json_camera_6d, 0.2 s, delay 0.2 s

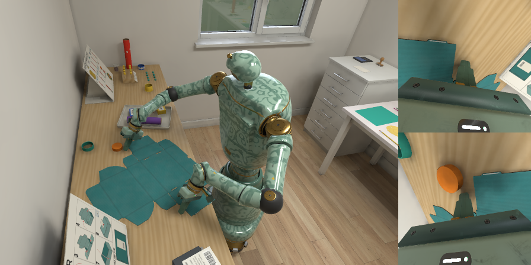R -403 86 1389, -44 86 27, 62 8 78, 0. L -77 342 1103, -43 86 28, -63 -7 -78, 0. Base. Camera 972, 6 -78 -62
{"right": {"position": [-0.403, 0.086, 1.389], "rotation": [-0.648, -0.505, 0.571, 0.624, 0.077, 0.777], "gripper": 0.000}, "left": {"position": [-0.077, 0.342, 1.103], "rotation": [0.648, 0.508, -0.567, -0.627, -0.066, -0.776], "gripper": 0.000}, "base": [0.000, 0.000, 0.000]}

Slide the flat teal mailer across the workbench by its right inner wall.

{"right": {"position": [-0.371, 0.083, 1.406], "rotation": [-0.573, -0.535, 0.621, 0.673, 0.126, 0.729], "gripper": 0.000}, "left": {"position": [-0.085, 0.351, 1.103], "rotation": [0.576, 0.540, -0.614, -0.674, -0.113, -0.730], "gripper": 0.000}, "base": [0.000, 0.000, 0.001]}
